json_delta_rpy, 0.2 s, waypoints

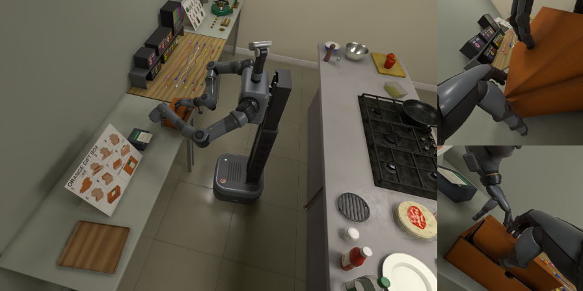R 513 31 964, 41 -6 -91, 91 -4 41, 51, tips 17 13 124, 27 82 124, 6 81 125, -16 81 121. L 640 73 909, 5 -21 -98, -20 96 -21, 96, tips 17 12 122, 29 -106 123, 6 -107 125, -18 -107 121. Base. Camera 181 1247 2161, 2 -62 -78, -99 -13 7

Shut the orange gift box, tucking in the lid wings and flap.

{"right": {"position": {"x": -0.9, "y": 0.6, "z": -2.3}, "rotation": {"roll": 0.1, "pitch": 1.1, "yaw": 0.0}, "grip": 0.57, "thumb": {"thumb_x": 0.0, "thumb_y": -2.0, "thumb_z": 0.0}, "index": {"index_x": 0.0, "index_y": 3.0, "index_z": 0.0}, "middle": {"middle_x": 0.0, "middle_y": 5.0, "middle_z": 0.0}, "ring": {"ring_x": 0.0, "ring_y": 4.0, "ring_z": 0.0}}, "left": {"position": {"x": -0.1, "y": -0.1, "z": -0.3}, "rotation": {"roll": 0.0, "pitch": -0.1, "yaw": -0.2}, "thumb": {"thumb_x": -0.1, "thumb_y": 0.2, "thumb_z": 0.0}, "index": {"index_x": 0.0, "index_y": 0.4, "index_z": 0.2}, "middle": {"middle_x": 0.0, "middle_y": -0.1, "middle_z": 0.0}, "ring": {"ring_x": -0.2, "ring_y": -0.1, "ring_z": 0.0}}, "base": {"forward": 0.1, "left": 0.0, "turn_left": 0.0}}
